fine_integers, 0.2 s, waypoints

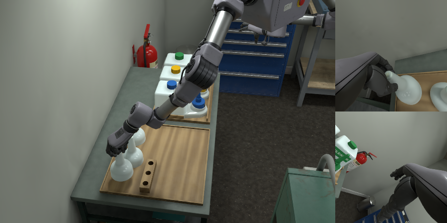R 309 -300 329, 56 -32 -77, 83 26 49, 96, tips 15 -12 123, 26 105 124, 5 106 125, -16 106 122, -40 102 103. L 153 729 192, 0 0 -100, -35 -94 0, 23, tips 15 -28 124, 22 -68 126, 5 -66 125, -12 -41 59, -27 -38 54. Base. Camera -753 1213 1234, 59 -50 -63, -65 -76 -1
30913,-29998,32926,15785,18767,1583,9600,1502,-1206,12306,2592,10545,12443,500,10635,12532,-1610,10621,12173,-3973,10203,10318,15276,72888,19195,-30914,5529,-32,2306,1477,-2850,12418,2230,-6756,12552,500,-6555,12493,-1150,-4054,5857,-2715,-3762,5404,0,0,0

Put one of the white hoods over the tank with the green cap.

30911,-30016,32935,15785,18761,1573,9600,1499,-1201,12307,2592,10539,12445,500,10631,12533,-1610,10615,12175,-3972,10200,10320,19791,72574,22448,-30932,5540,-8,847,1605,-4362,11996,2135,-5903,12351,500,-5799,12222,-1146,-4122,5708,-2713,-3812,5294,-9,-13,1
